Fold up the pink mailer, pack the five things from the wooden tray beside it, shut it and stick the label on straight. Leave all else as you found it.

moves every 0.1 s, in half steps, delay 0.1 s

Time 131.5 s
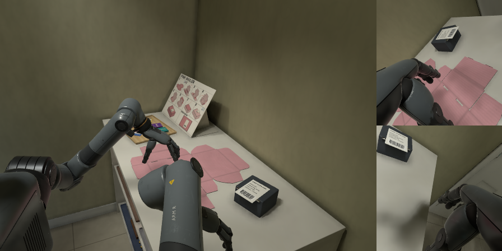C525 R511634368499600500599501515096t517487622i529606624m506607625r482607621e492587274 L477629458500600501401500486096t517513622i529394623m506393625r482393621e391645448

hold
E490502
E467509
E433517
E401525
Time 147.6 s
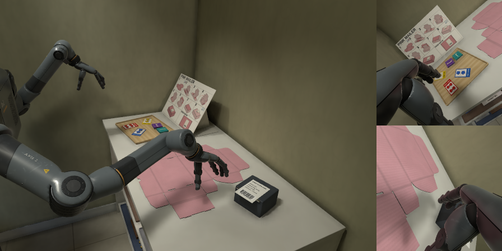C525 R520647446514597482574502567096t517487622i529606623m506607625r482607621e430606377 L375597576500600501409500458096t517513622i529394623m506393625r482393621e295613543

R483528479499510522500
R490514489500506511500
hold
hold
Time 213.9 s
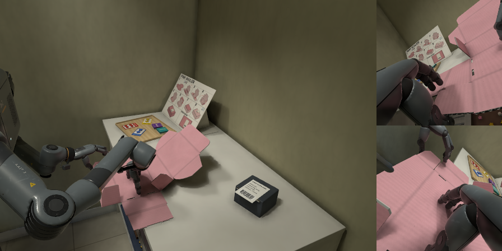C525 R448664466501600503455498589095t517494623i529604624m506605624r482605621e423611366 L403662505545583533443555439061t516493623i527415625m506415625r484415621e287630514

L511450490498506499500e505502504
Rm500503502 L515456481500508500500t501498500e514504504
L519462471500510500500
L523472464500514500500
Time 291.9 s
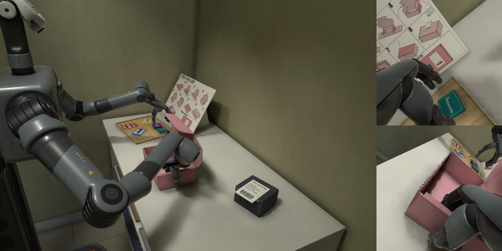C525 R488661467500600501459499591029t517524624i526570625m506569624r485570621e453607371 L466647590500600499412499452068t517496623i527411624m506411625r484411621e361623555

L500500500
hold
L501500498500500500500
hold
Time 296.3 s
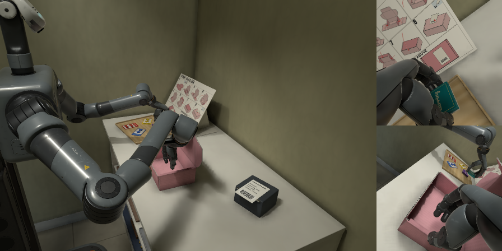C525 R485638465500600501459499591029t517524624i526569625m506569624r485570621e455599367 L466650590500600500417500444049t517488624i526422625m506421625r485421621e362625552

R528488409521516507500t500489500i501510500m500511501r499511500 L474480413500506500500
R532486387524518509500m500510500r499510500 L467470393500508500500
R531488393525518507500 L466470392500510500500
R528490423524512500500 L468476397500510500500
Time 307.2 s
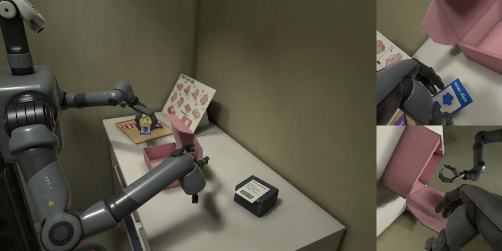C525 R512627461559515579420502559050t517513624i527580625m506580624r484580621e428625366 L452639545500600501402501482046t517487624i526425625m506424624r485425621e342615561

L545492411500484500500
L546498409500488500500
L546500409500488500500
L545498411500488500500
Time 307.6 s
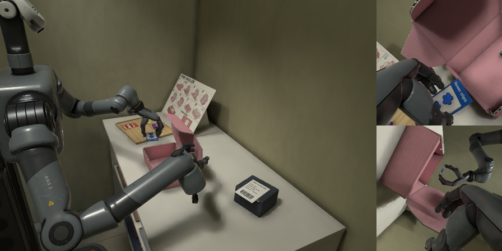C525 R512627462559515579420502559050t517513624i527580625m506580624r484580621e428625366 L462638525500600501404501470046t517487624i526425625m506424624r485425621e361622555

L545498411500488500500
L544504412500488500500
L541528424498490499500
L535556443498494499500t500483497r500501500e534510465
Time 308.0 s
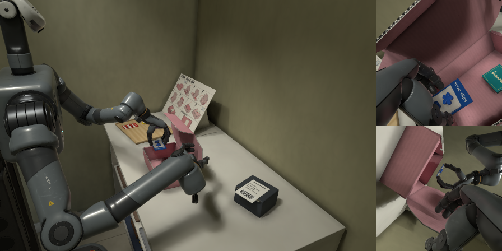C525 R512627461559515579420502560050t517513624i527580625m506580624r484580621e428625366 L472641507500600500408500462046t517487624i526425625m506424624r485425621e378626544

L524580471e506510483
L515592496501498498500e486512492
L508584506
L506564507
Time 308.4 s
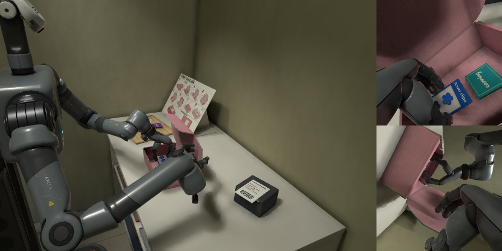C525 R512627462559515579420502559050t517513624i527580625m506580624r484580621e428625366 L476658503500600501408501460046t516487623i526425625m506424625r485424621e378628541

L503536503
hold
hold
Lt501488499i500506499m500504499r500501500
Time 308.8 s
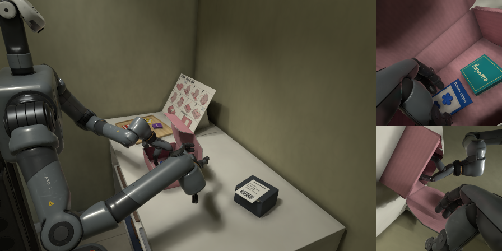C525 R512627461559515579420502559050t517513624i527580625m506580624r484580621e428625366 L477663504501600501408501460046t516488623i526425625m506424625r485424621e377629541

Lt500496500i500502500m500501500
Lt500501500i500499500m500499500r500499500
Lt500501500
Lt500501500i500498500m500498500r500498500
Lt500502500i500497500m500497500r500497500
Lt500505500i501492500m500492500r499493500
Lt501508500i501487500m500489500r499492500
Lt502507500i501487500m500489500
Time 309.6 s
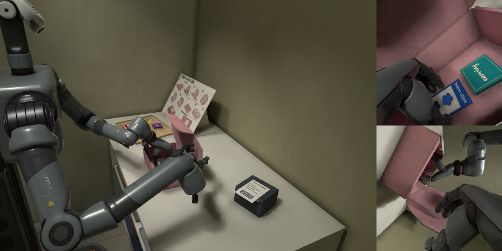C525 R512627461559515579420502559050t517513624i527580625m506580624r484580621e428625366 L477663504501600501408501460056t515492623i527420625m506419625r484418621e377629541

Lt501502500i501490499m500491500
Lt501498500i500499499
Lt500497500i500503500r500499500
L500494500t500496500i500502500m500498500
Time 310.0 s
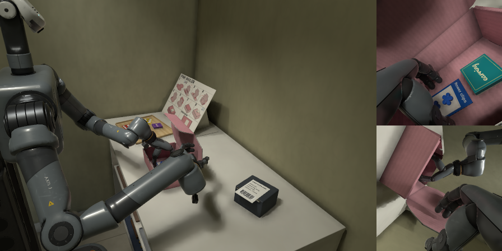C525 R512627461559515579420502559050t517513624i527580625m506580624r484580621e428625366 L477663504501600501408501460069t517496623i528410624m506410624r484414621e377629541

L496456498t500490500i500504501m500503500
L490414498t501485500i500507501m500507500
L484396501t500501500i500502500m500504500e518484513
L476402513t500508500i500497500m500499500r500498500e513482519
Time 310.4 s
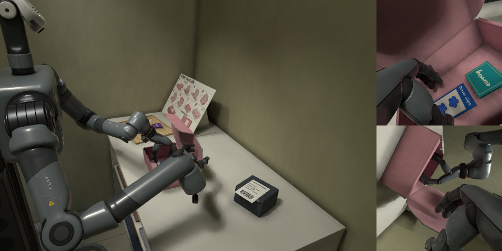C525 R512627461559515579420502559050t517513624i527580625m506580624r484580621e428625366 L475651503501600500408501460053t517485623i527416625m506413624r484413621e379627542

L466434546t499512500r500497500
L454466576499498502500t500507500
L450488591
L448498595i500499500
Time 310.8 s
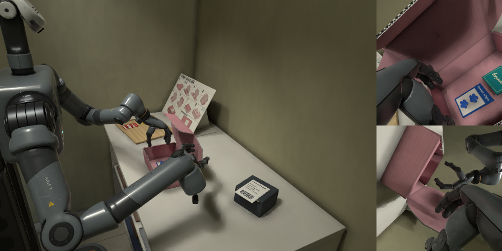C525 R512627461559515579420502559050t517513624i527580625m506580624r484580621e428625366 L467638515501600500409501459067t517495624i527411625m506411624r484411621e369625550

L449500593502498501500
L451500594
L456504596500498500500e419472529
L464506598500498500500
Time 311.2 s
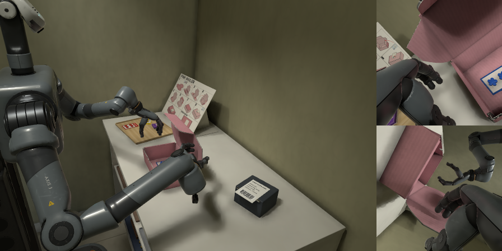C525 R512627461559515579420502559050t517513624i527580625m506580624r484580621e428625366 L456638536501600500409501459069t517496624i527411625m506411624r484411621e350621557

L482508602
L498512605502496501500
L507514606
L509516605500498500500
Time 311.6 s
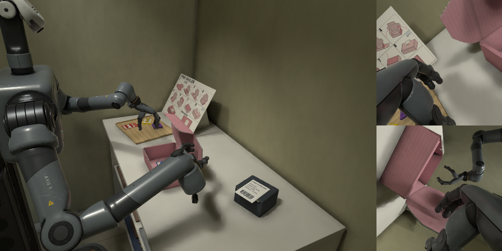C525 R512627461559515579420502559050t517513624i527580625m506580624r484580621e428625366 L452641559500600500410500457069t517496624i527411625m506411624r484411621e343616561

L509516605500498500500
L509514605501496498500
L509514605
L509516605
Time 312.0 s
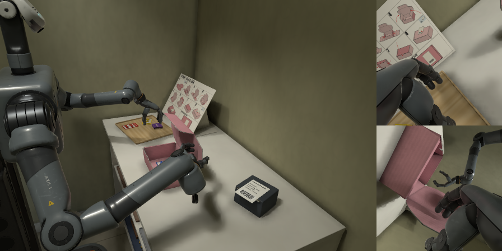C525 R512627461559515579420502559050t517513624i527580625m506580624r484580621e428625366 L454644582500600500410500456069t517496624i527411625m506411624r484411621e344612564

L511514606502498501500
L509514596502496501500
L506508560
hold
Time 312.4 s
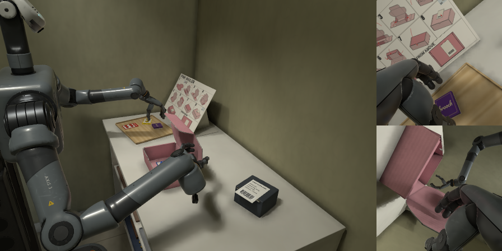C525 R512627462559515579420502559050t517513624i527580625m506580624r484580621e428625366 L456647603500600500411500454069t517496624i527411625m506411624r484411621e349609566

hold
hold
hold
hold
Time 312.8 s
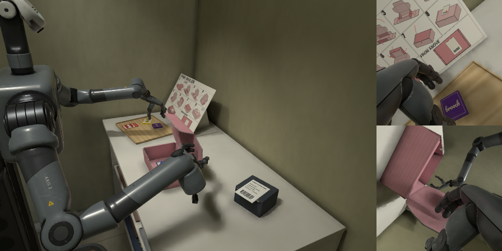C525 R512627461559515579420502559050t517513624i527580625m506580624r484580621e428625366 L456647604500600500411500454069t517496624i527411625m506411624r484411621e349609566

L500502500
hold
hold
hold
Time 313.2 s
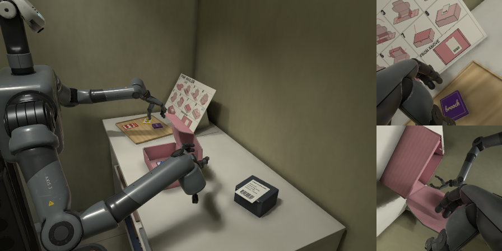C525 R512627461559515579420502559050t517513624i527580625m506580624r484580621e428625366 L456647604500600500411500454069t517496624i527411625m506411624r484411621e349609566

L500538500
L500574500
L500574500
L500550500
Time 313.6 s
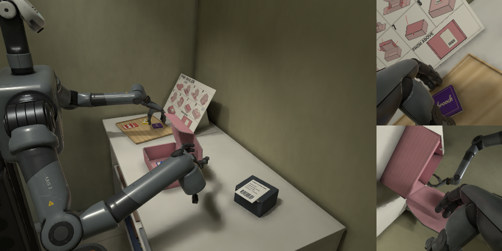C525 R512627462559515579420502559050t517513624i527580625m506580624r484580621e428625366 L457659604500600500411500454069t517496624i527411625m506411624r484411621e350613564

L499528497
L498508499
hold
Lt500497500i500501500m500503501r500503500
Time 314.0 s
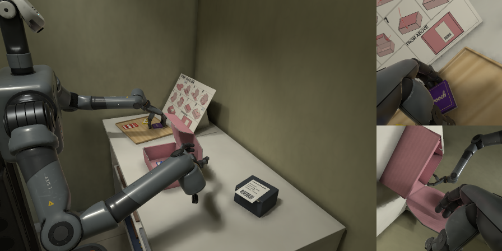C525 R512627461559515579420502559050t517513624i527580625m506580624r484580621e428625366 L457662604500600501411501454069t517496624i527411625m506411624r484411621e350614563

Lt500491500i499507500m500509501r501509500
Lt500488500i499511500m500512500r501512500
Lt500488500i499510500m500512500r501511500
Lt500497500i500500499m500501500r500503500
Lt500491500i500500499m500499500r500501500
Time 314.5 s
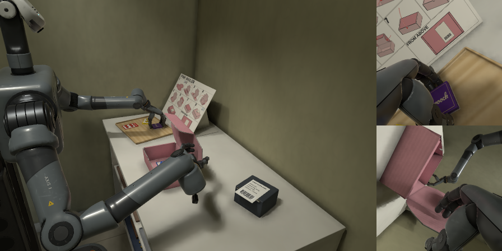C525 R512627461559515579420502559050t517513624i527580625m506580624r484580621e428625366 L456662604500600501411501454052t517489624i527420625m506420625r485422621e350614563

Lt501485498i500503499m500501499r500501500
Lt501484498i500506500m500503499
Lt501483498i499508500m500506499
Li499509500m500508499r500503500
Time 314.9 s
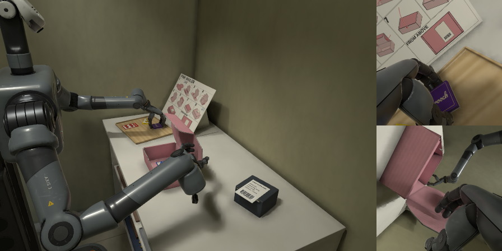C525 R512627461559515579420502559050t517513624i527580625m506580624r484580621e428625366 L456662604500600500411500454050t517486623i527420625m506419624r485421621e350614563

Lt500484498
Lm500507499
L500500500m500506499
L500480500
L500456500
L500442500
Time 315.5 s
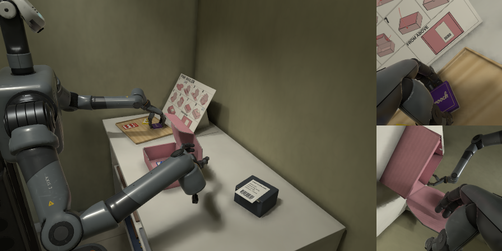C525 R512627462559515579420502559050t517513624i527580625m506580624r484580621e428625366 L457659604500600500411500454049t517486624i526421625m506420625r485421621e349613564

L500444500500502500500
L500466500
hold
hold
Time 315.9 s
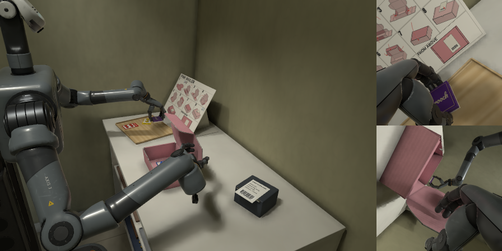C525 R512627461559515579420502559050t517513624i527580625m506580624r484580621e428625366 L456650604500600500411500455049t517486624i526421625m506420625r485421621e349610565

L497492454
L493482409500502500500e473508492
L492478393e473508492
L492480393500502500500
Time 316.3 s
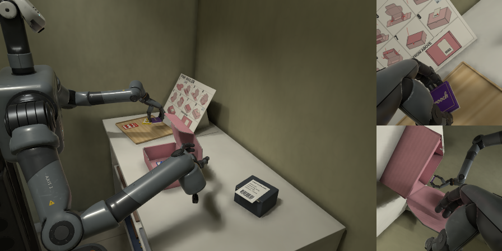C525 R512627462559515579420502559050t517513624i527580625m506580624r484580621e428625366 L456647592500600501411501455049t517486624i526421625m506420625r485421621e344612564

L493482394
L493482396497504501500
L493480396
L492480393
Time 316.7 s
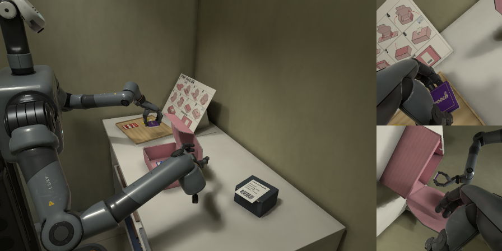C525 R512627462559515579420502559050t517513624i527580625m506580624r484580621e428625366 L454643569500600501410501457049t517486624i526421625m506420625r485421621e343615561

L495480395500502500500
L501482397500504500500
L511488398
L527492398
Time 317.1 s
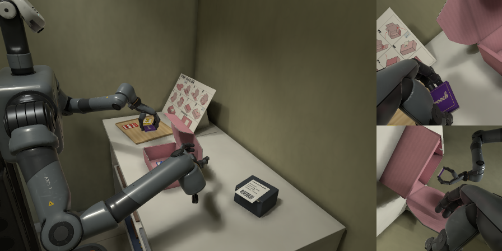C525 R512627461559515579420502559050t517513624i527580625m506580624r484580621e428625366 L454639545501600501409501458049t517486624i526421625m506420625r485421621e349620558

L538496401
L544498404499502502500e581516476
L546500404e584512470
L546500404498502499500e581512462
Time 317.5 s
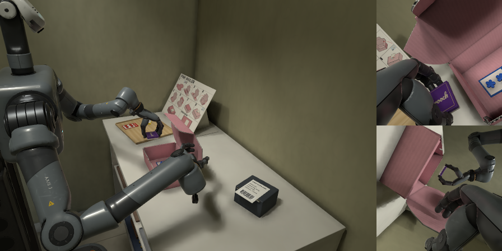C525 R512627461559515579420502559050t517513624i527580625m506580624r484580621e428625366 L462639524500600501409500459049t517486624i526421625m506420625r485421621e367624552

L546498404e579510457
L546498404e579504452
L546498404500502500500
L546500404
